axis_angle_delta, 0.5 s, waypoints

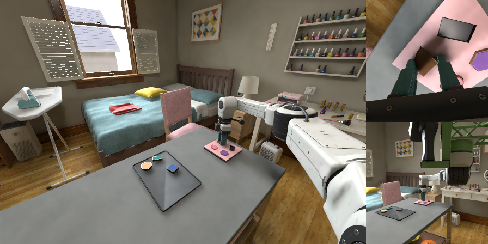R 634 -585 27, 0 0 -100, -52 86 0, 38. Base. Camera 488 115 483, 45 -78 -44, -87 -50 0

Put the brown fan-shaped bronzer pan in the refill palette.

position: 0.0 0.0 -0.1; rotation: 0.01 0.01 -1.00 0.5; gripper: 4.9
base: 0.0 0.0 0.0
